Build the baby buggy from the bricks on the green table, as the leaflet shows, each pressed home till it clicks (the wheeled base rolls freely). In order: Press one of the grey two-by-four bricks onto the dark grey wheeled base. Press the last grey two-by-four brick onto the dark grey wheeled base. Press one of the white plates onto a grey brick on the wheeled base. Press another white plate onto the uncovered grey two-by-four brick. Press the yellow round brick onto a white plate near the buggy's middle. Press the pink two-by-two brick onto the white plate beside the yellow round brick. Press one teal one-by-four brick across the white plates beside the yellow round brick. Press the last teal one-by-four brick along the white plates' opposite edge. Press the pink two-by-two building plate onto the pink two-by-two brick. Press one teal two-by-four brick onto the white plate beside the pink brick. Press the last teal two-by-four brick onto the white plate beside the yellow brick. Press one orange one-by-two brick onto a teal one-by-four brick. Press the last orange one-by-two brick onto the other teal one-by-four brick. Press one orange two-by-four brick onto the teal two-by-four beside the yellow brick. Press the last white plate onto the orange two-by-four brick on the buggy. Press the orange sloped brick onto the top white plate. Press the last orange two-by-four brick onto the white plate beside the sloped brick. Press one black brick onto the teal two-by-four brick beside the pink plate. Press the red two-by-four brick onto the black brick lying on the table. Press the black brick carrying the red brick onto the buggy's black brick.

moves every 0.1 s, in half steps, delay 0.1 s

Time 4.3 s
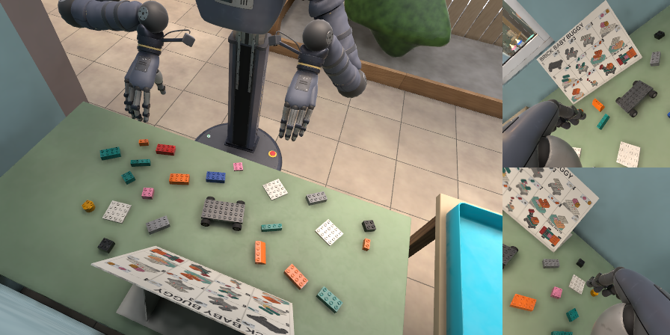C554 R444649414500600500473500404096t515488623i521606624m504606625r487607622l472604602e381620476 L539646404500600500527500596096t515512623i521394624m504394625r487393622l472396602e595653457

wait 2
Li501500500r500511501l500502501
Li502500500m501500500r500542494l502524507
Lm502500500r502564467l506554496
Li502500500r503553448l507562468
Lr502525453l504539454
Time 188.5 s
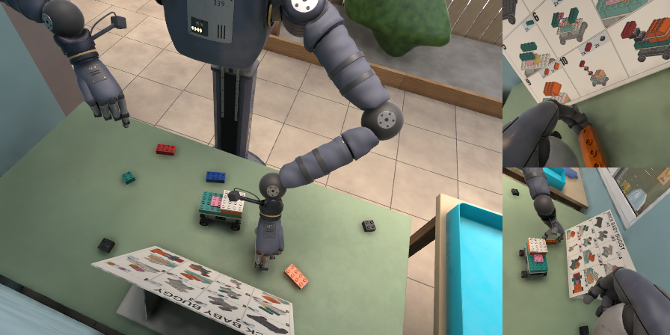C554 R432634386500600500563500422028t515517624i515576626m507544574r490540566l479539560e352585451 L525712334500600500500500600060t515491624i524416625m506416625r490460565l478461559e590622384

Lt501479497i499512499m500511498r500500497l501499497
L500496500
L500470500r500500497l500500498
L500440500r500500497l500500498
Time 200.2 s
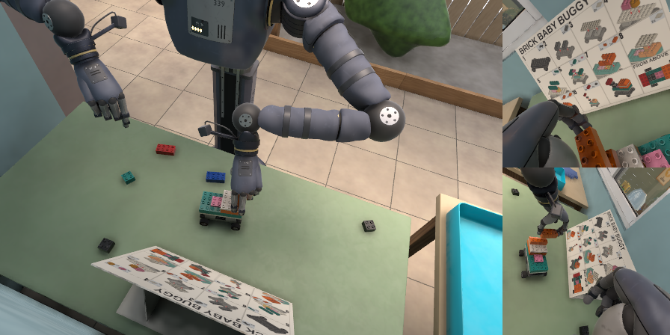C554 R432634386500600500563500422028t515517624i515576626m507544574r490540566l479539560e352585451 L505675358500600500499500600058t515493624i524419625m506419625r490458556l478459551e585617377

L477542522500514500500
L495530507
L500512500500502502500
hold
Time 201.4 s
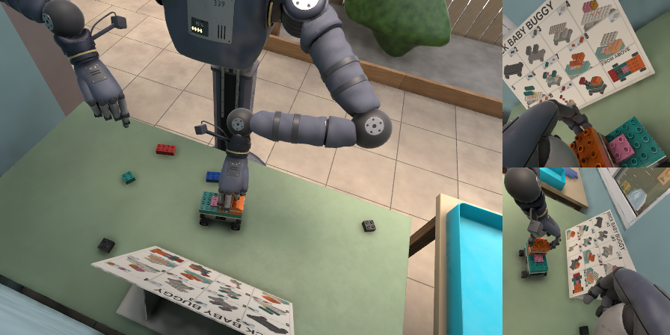C554 R432634386500600500563500422028t515517624i515576626m507544574r490540566l479539560e352585451 L499685363500600500511500599058t515493624i524419625m506419625r490458556l478459551e581623378

hold
hold
hold
hold
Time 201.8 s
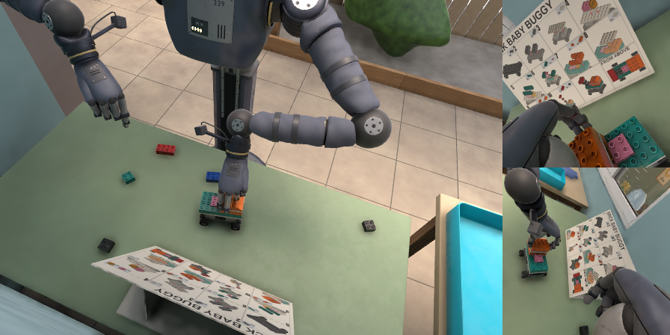C554 R432634386500600500563500422028t515517624i515576626m507544574r490540566l479539560e352585451 L499686363500600500511500599058t515493624i523419625m506420625r490458556l478459551e581623378

L500502500
L500500500
L500496500i500510499m499511498r500499499l500499500
L500494500
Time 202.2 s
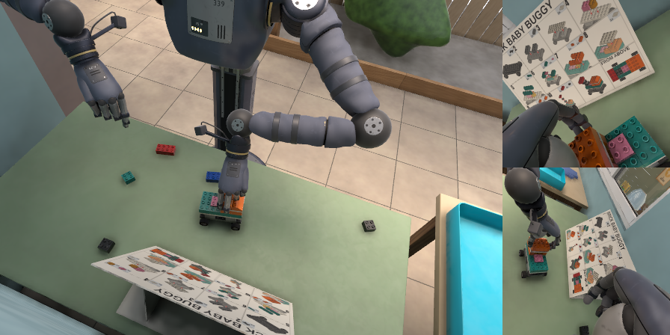C554 R432634386500600500563500422028t515517624i515576626m507544574r490540566l479539560e352585451 L499686363500600500511500599058t515493624i523419625m506420625r490458556l478459551e581623378

L500494500500502500500
L502498502
L502506502
L500512502
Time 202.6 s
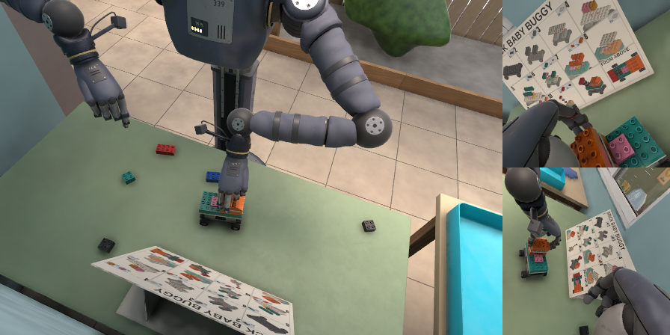C554 R432634386500600500563500422028t515517624i515576626m507544574r490540566l479539560e352585451 L499685363500600500512500599058t515493624i524419625m506420625r490457556l478458551e582623378

hold
L500504500
hold
hold
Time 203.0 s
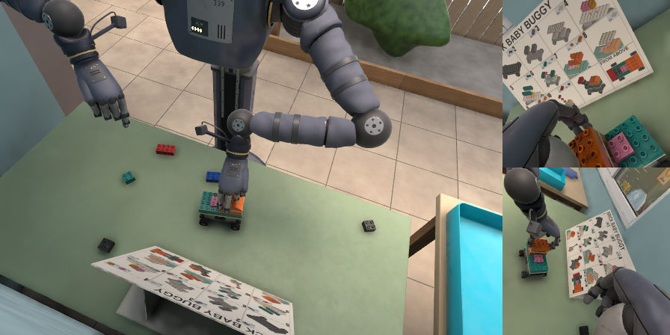C554 R432634386500600500563500422028t515517624i515576626m507544574r490540566l479539560e352585451 L499686363500600500512500599058t515493624i524419625m506420625r490457556l478458551e582623378

hold
L502506500t502467495i499515498m500516497r500500501
Lt503456490i498520496m500521494
L502510500t504455489i498521496
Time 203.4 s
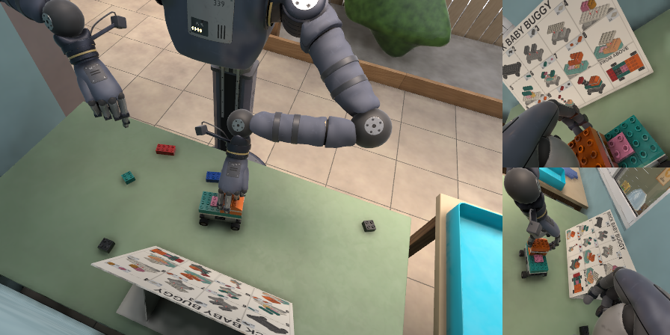C554 R432634386500600500563500422028t515517624i515576626m507544574r490540566l479539560e352585451 L499686363500600500512500599058t515493624i524420625m506420625r490457556l478458551e582623378

L502512500i498522496m499522494
L502514500t504455488r500500499
L502518500
L502522500
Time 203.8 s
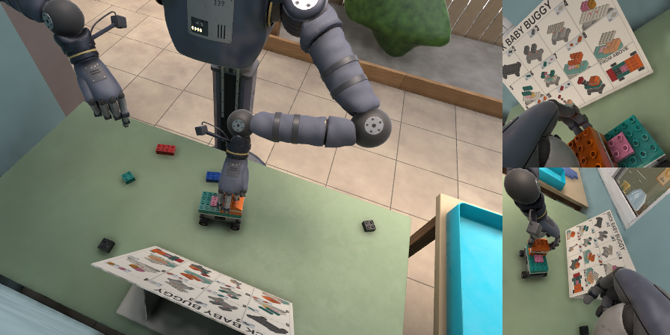C554 R432633386500600500563500422028t515517624i515576626m507544574r490540566l479539560e352585451 L499686363499600500512500599057t515492624i524420625m506420625r490457556l478458551e582623378

L504526499
L504528499
L504526499
hold
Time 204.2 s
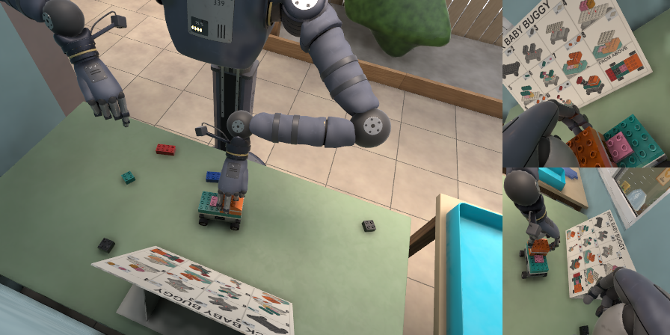C554 R432633386500600500563500422028t515517624i515576626m507544574r490540566l479539560e352585451 L499687363499600499512501599057t515492624i524420625m506421625r490457556l478458551e582624378

hold
hold
L506510501t501476498i499511499m500511498e497496496
L506496501t500499500i500500501m500500501
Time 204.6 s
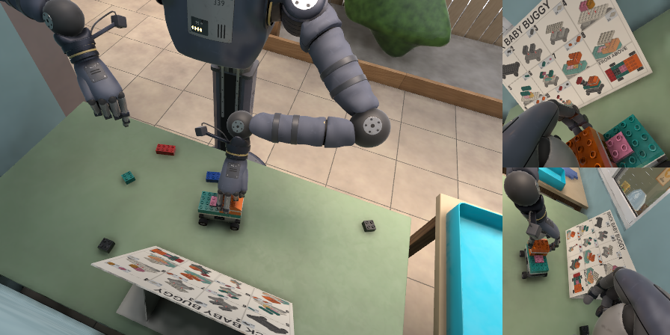C554 R432633386500600500563500422028t515517624i515576626m507544574r490540566l479539560e352585451 L498687363499600499513501599057t515493624i524420625m506421625r490457556l478458551e582624378

L502496500t500502500i500499500m500499500
L500494500t500502500i500498500m500498500
L500486502t500503499i500496499m500497499
L500478502t500505500i500492500m500492500r500501502l500501501
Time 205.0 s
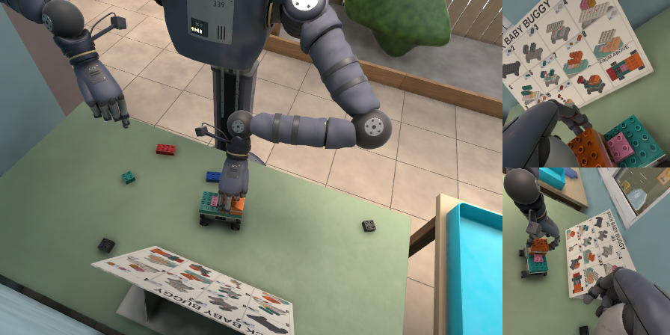C554 R432634385500600500563500422028t515517624i515576626m507544574r490540566l479539560e352585451 L499687363500600500512500599061t515495624i524419626m506419625r490457556l478458551e582623377

L500474500t500506500i500490500m500490500r500503503l501503503
L500472498t500503500i500493500r500502506l500501504
L500482500t500500501r500501504l500501503
Lt500498500r500500503l501501506
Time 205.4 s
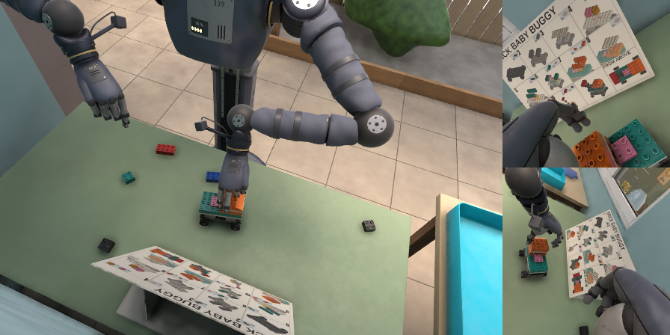C554 R432634385500600500563500422028t515517624i515576626m507544574r490540566l479539560e352585451 L499681363500600500512500599077t515501624i524409625m506409625r490460559l478460553e582621377

Lr500500502
L500500500r500500502
Lr500500502
Lr500500502e504520515
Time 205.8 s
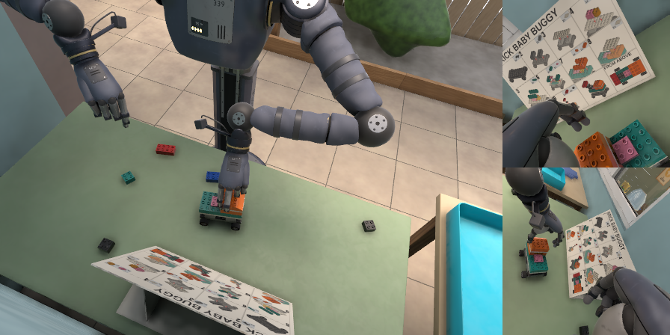C554 R432634386500600500563500422028t515517624i515576626m507544574r490540566l479539560e352585451 L499680363500600500512500599076t515499624i524408625m506408625r490460563l479461558e582621377

Lr500500502e507544533
Lr500500502e509556543
Le505558546
L500500500e501558546
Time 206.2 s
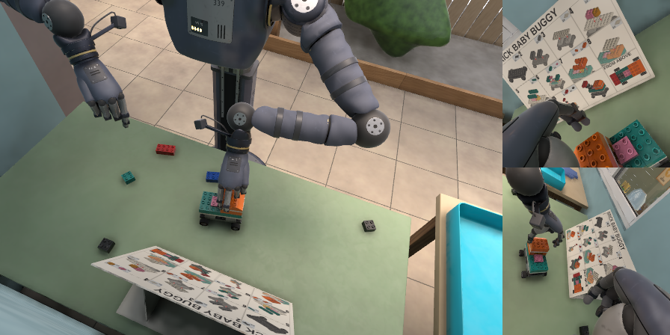C554 R432634386500600500563500422028t515517624i515576626m507544574r490540566l479539560e352584451 L499680363500600500512500599076t515499624i524408625m506408625r490460565l479461559e583628382

Le498558549
Le492558554
Le489558556
Le485556557
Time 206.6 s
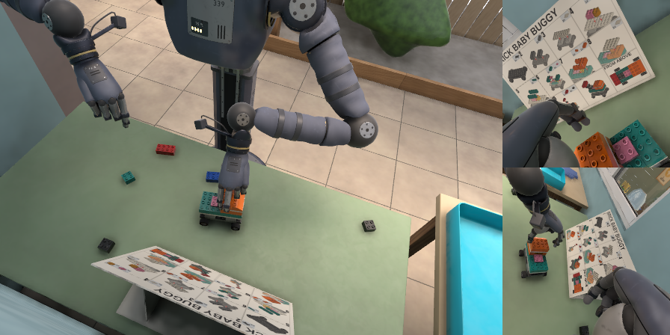C554 R432634386500600500563500422028t515517624i515576626m507544574r490540566l479539560e352585451 L499680363500600500512500599076t515499624i524408625m506408625r490460566l479461559e583640393

Le479556560
Le472554565
Le466554568
Le460552569
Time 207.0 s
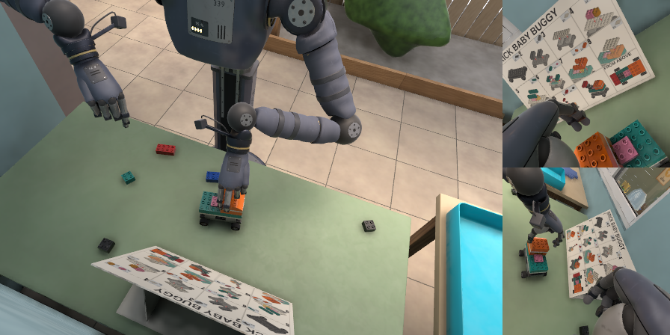C554 R432634386500600500563500422028t515517624i515576626m507544574r490540566l479539560e352585451 L499680363500600500512500599076t515499624i524408625m506408625r490460566l479461559e579652406

Le454548570
Le465530550
hold
hold
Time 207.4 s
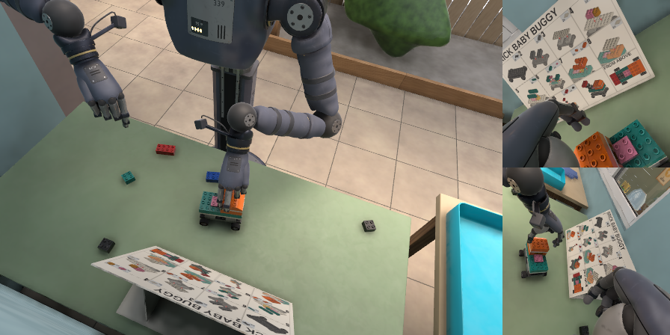C554 R432633386500600500563500422028t515517624i515576626m507544574r490540566l479539560e352585451 L499680363500600500512500599076t515499624i524408625m506408625r490460566l479461559e571662419

hold
L515482492500498500500
L536468482500496500500
L565478474500494500500
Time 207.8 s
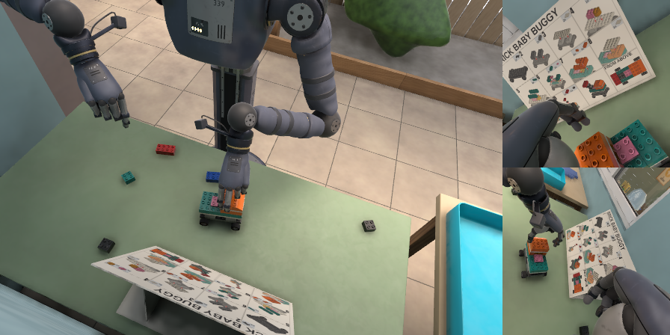C554 R432634386500600500563500422028t515517624i515576626m507544574r490540566l479539560e352585451 L500679363500600500512500599076t515499624i524408625m506408625r490460566l479461559e571662419

L591502472500494500500
L606516479500494500500
L610522491500494500500
L609524497500494500500
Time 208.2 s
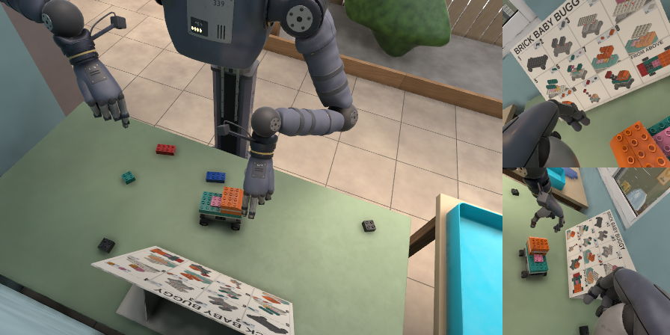C554 R432634385500600500563500422028t515517624i515576626m507544574r490540566l479539560e352585451 L518678357500600500507500600076t515499624i524408625m506408625r490460566l479461559e585655423

L608526501500494500500
L606528504500492500500
L608528503500492498500e565428554
L608528503500494498500
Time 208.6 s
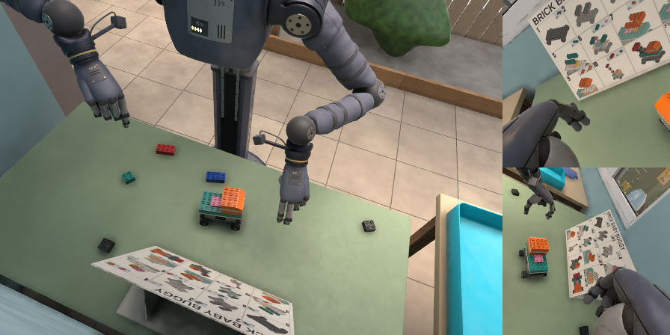C554 R432634386500600500563500422028t515517624i515576626m507544574r490540566l479539560e352585451 L538683357500600501504500600076t515499624i524408625m506408625r490460566l479461559e603641435

L608526503500494500500
L608526505500492500500
L608528505500492498500
L608528505500494498500
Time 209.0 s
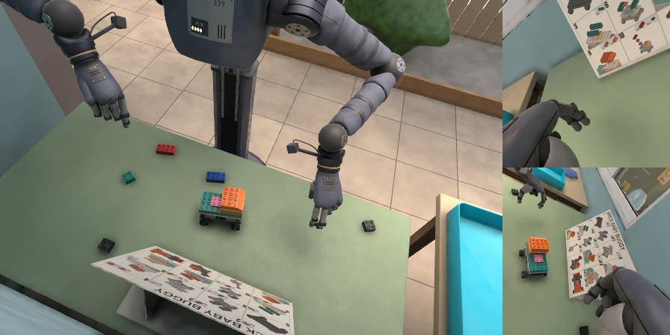C554 R432634386500600500563500422028t515517624i515576626m507544574r490540566l479539560e352585451 L561688358499600501499499600076t515499624i524408625m506408625r490460566l479461559e612628446

L608528503500494500500
L608528503500492500500
L608528503500492498500e503484522
L608526503500494498500e497498521
